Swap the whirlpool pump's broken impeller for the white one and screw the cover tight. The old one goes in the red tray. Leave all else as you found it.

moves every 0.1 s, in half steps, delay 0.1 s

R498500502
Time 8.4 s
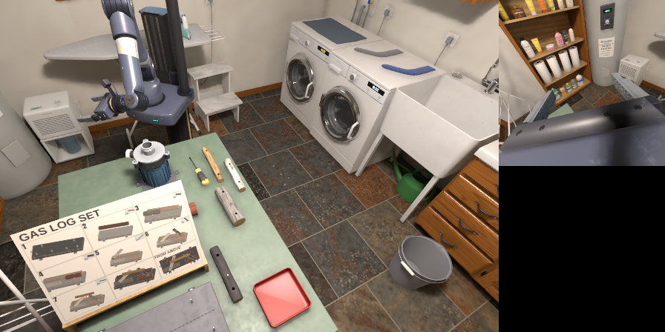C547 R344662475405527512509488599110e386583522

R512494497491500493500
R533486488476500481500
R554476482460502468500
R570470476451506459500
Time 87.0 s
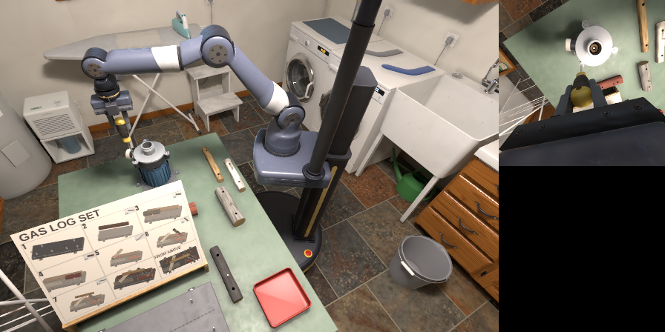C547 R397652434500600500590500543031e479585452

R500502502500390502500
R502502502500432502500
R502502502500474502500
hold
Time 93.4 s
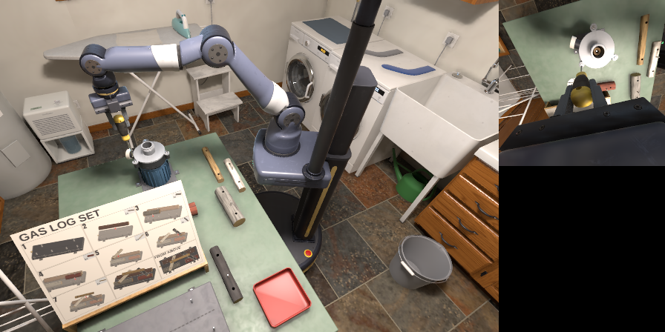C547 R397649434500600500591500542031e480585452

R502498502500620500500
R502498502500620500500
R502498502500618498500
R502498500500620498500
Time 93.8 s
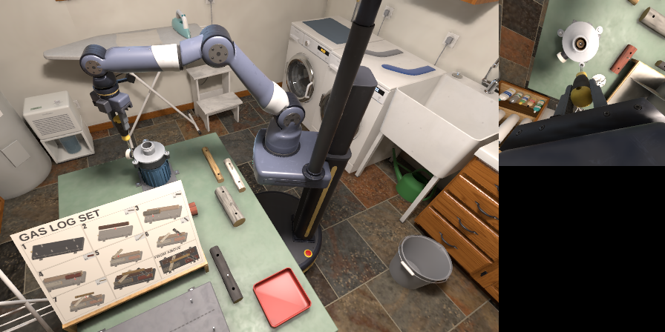C547 R397649434500600500589500455031e480584452

R502498500500618500500
R502496502500620500500
R502496502500620500500
R502498502500620500500
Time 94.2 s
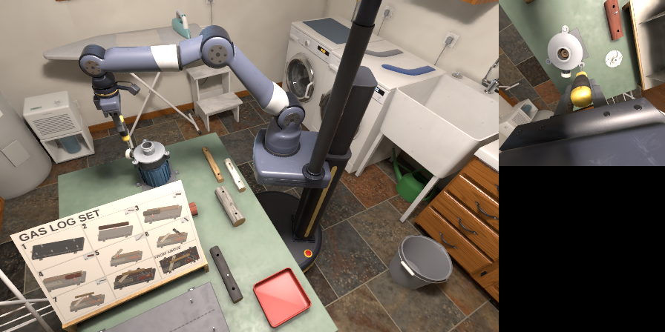C547 R397649434500600500521500402031e479585452

R502498502500620500500
R502498502500618500500
R502498502500620500500
R502498502500620500500
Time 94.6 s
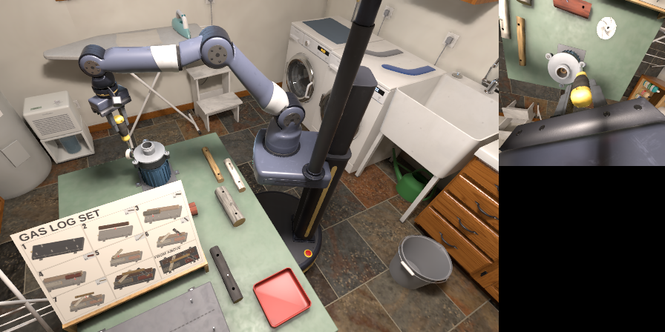C547 R397649434500600500437501422031e479585452

R502496502498620500500
R502498504498620500500
R502498504500620500500
R502498502500618500500
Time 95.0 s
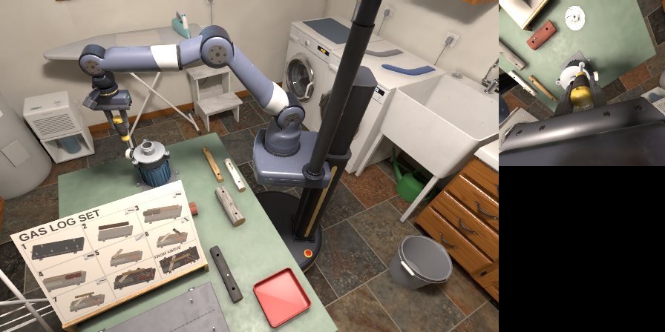C547 R397649434500600500400500501031e479585452

R502498502500610500500
R502506502500572500500
R502514502500518500500
R502512502500454500500
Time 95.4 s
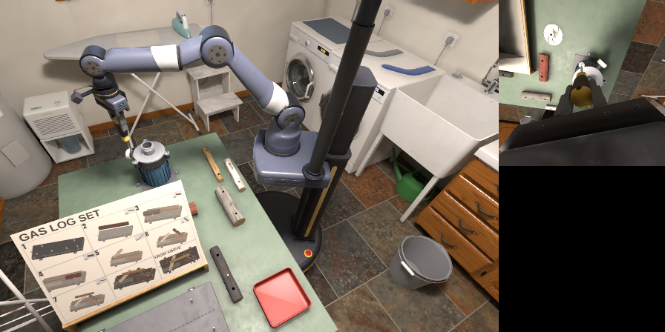C547 R397651434500600500420500560031e479585452

R502504500500406500500
R502502500500384500500
R504502502500380500500
R504502502498380500500
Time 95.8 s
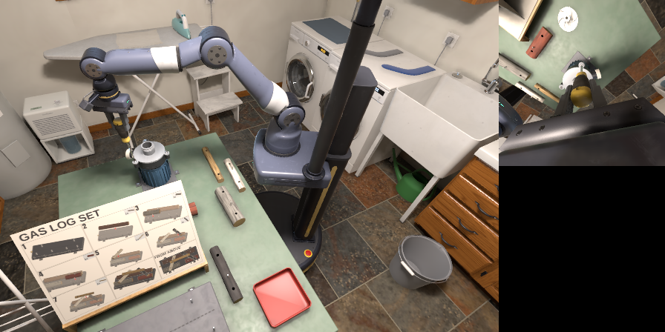C547 R397651434500600500400500498031e479585452

R504502502500378500500
R504502502500380500500
R504502502500380500500
R502502502500380500500
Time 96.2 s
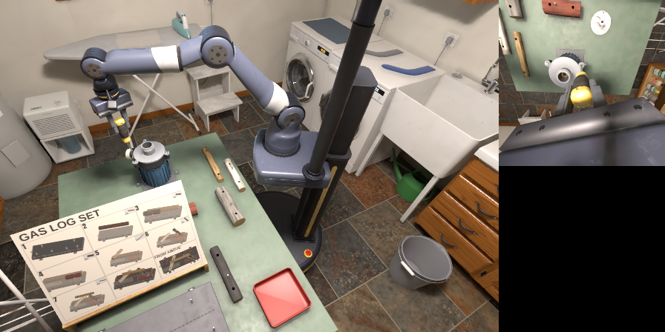C547 R397651434500600500440500420031e479585452

R502502502500382500500
R504502502500380500500
R504502502500380500500
R504502502500378500500
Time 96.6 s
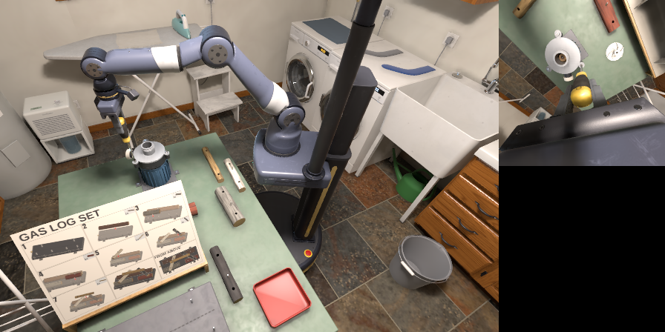C547 R397651434500600500523500403031e479585452

R502502504500380500500
R502502504500380502500
R502502504500380502500
R502502502500380502500
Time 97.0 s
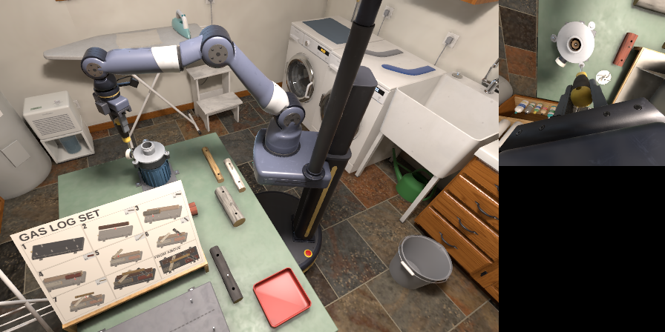C547 R397651434500600500590500457031e479585452

R502502502500380500500
R502502502500378500500
R502502504500380502500
R502502504500380502500
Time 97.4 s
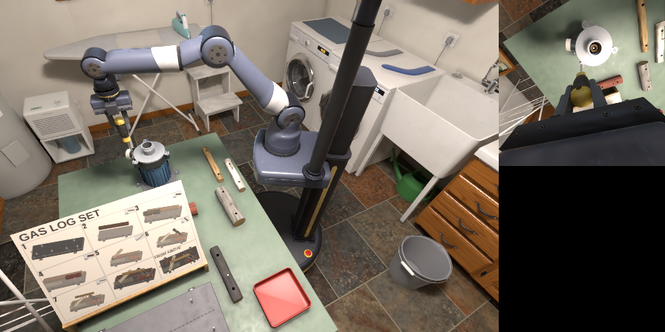C547 R397651434500600500590500543031e479585452

R500502502500380500500
R500502502500380500500
R502502502500390502500
R502502502500430502500
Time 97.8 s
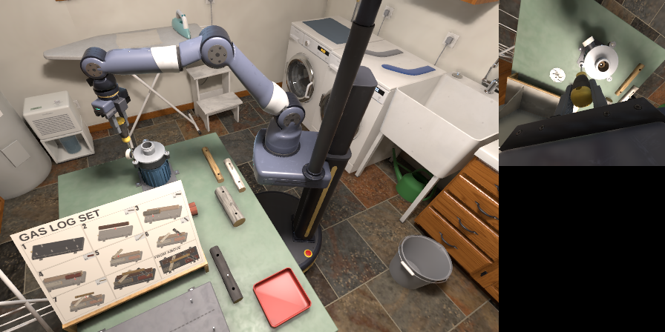C547 R397651434500600500524500597031e479585452

R502502502500474500500
hold
R502502502
R502500502
R502494502
R502486502500504500500
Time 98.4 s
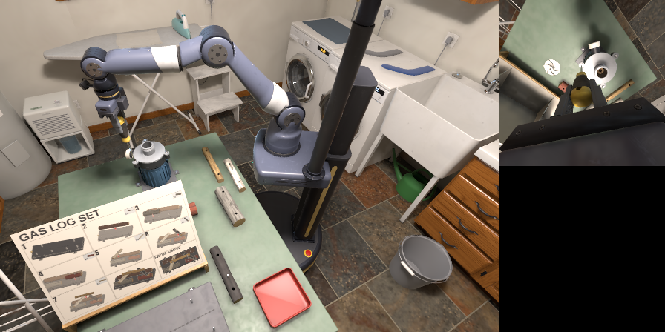C547 R397651434500600500504500600031e479585452

R503478506500518500500
R501474510500536500500
R502476514500562500500
R500480518500584500500
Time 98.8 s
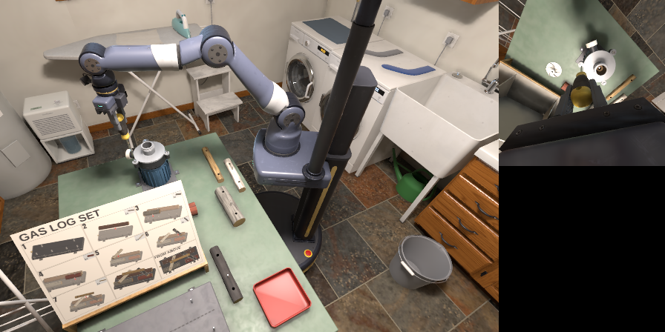C547 R397648435500600500518500598031e479585452

R500484522500600500500
R499490526500610500500
R499492526500616500500
R499492524500616500500
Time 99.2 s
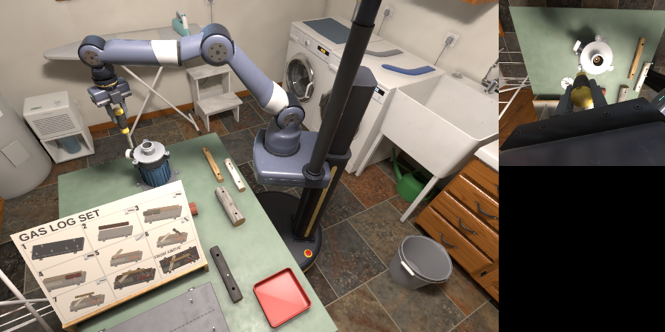C547 R396645440500600500579500562031e479584454

R501490524500614500500
R501490526500614500500
R499492526500616500500
R499492524500618500500
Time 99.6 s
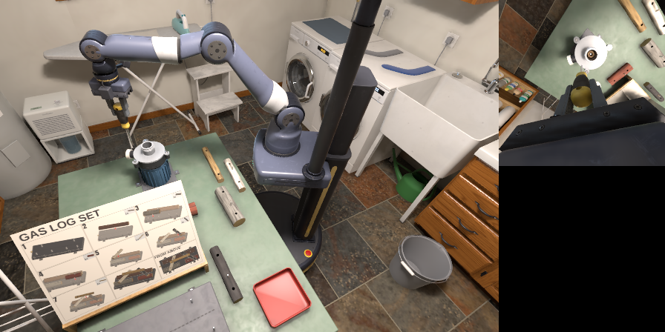C547 R396643445500600500598500481031e479584457

R500494522500618498500
R504494522500618500500
R506498519500616500500
R508498517498614500500
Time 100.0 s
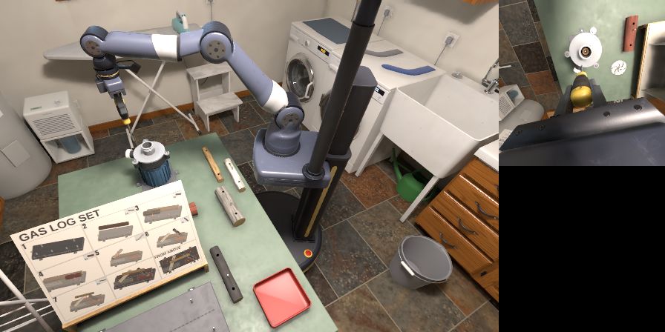C547 R395642449500600501547500412031e479584458

R508502517498616500500
R508502517500618500500
R508500515500618500500
R510500513500616500500
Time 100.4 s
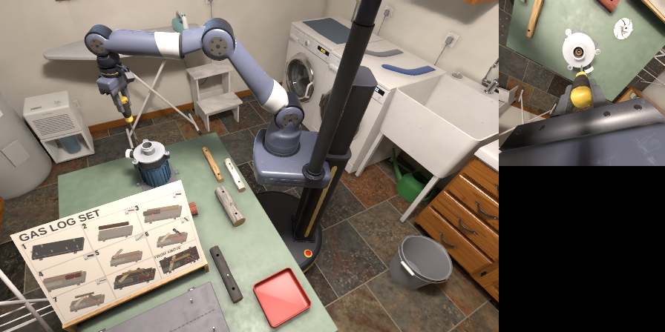C547 R396643453500600500462500407031e480583460

R510502515500616500500
R508502515500616500500
R508502515500616500500
R510502515500614500500
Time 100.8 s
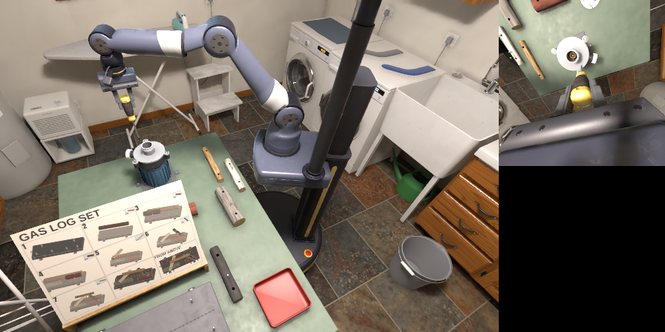C547 R398644456500600500405500470031e482581461

R510500515498612500500
R510500515498606500500
R508500513500592500500
R505502509500572500500
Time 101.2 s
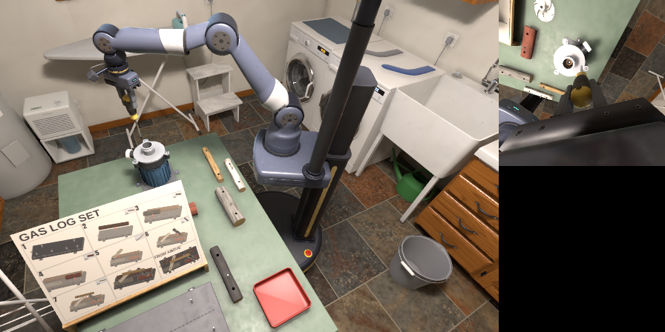C547 R399645459500600500413500550031e483580463

R504500504500540500500
hold
R502496502500502500500
R502498502
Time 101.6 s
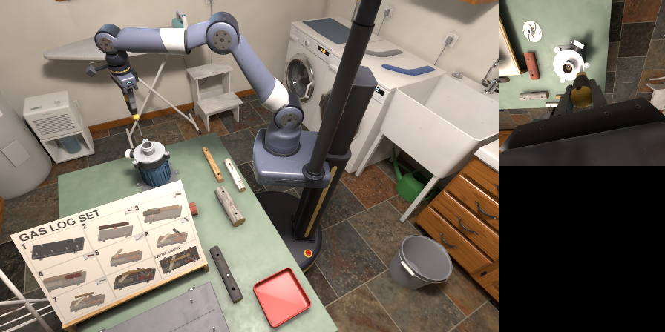C547 R400645460500600500435500576031e484579463

R503500506
R500512522
R498522538
R499526530
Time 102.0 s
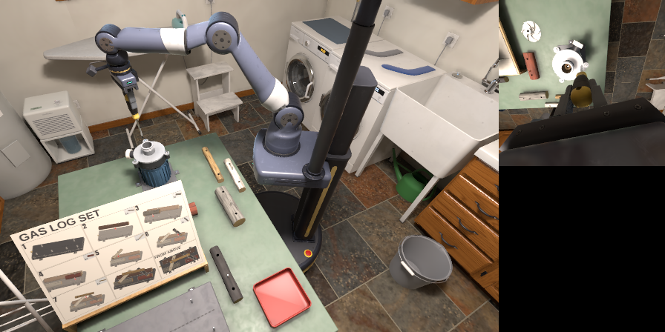C547 R399646462500600500435500576031e483580464

R501522512
R504520502
R504516500500492500500
R502508500500452500500
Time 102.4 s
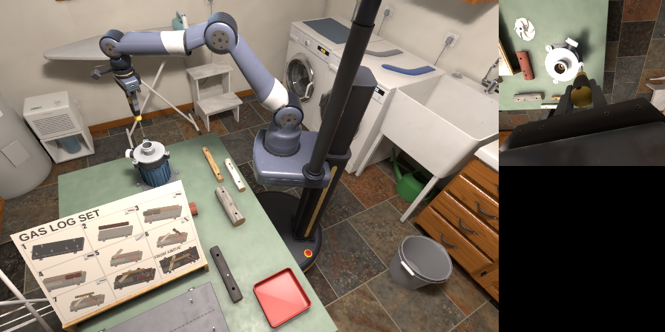C547 R399652465500600500435500576031e483580466

R500504502502406500500
R500504502502386500500
R502504502500382500500
R502504502500380502500
